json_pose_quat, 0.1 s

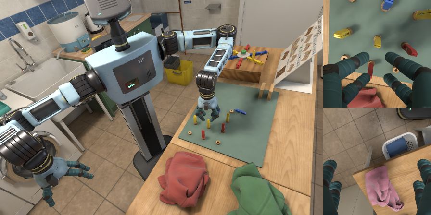R 361 -441 258, 0 0 -100, 0 100 0, 112, tips 19 -66 131, 19 66 131, -19 66 131, -19 -66 131. L 386 171 123, 0 0 -100, 81 59 0, 21, tips 19 19 131, 19 -19 131, -19 -18 131, -19 18 131. Base. Camera 802 -257 776, -66 32 -68, 58 79 -19
{"right": {"position": [0.361, -0.441, 0.258], "rotation": [0.001, 0.000, -1.000, 0.000], "gripper": 0.112, "thumb": [0.019, -0.066, 0.131], "index": [0.019, 0.066, 0.131], "middle": [-0.019, 0.066, 0.131], "ring": [-0.019, -0.066, 0.131]}, "left": {"position": [0.386, 0.171, 0.123], "rotation": [0.003, -0.454, -0.891, -0.001], "gripper": 0.021, "thumb": [0.019, 0.019, 0.131], "index": [0.019, -0.019, 0.131], "middle": [-0.019, -0.018, 0.131], "ring": [-0.019, 0.018, 0.131]}, "base": [0.000, 0.000, 0.000]}

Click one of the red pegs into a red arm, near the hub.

{"right": {"position": [0.361, -0.441, 0.257]}, "left": {"position": [0.407, 0.112, 0.111], "rotation": [0.000, -0.537, -0.844, 0.001], "index": [0.019, -0.019, 0.130]}}
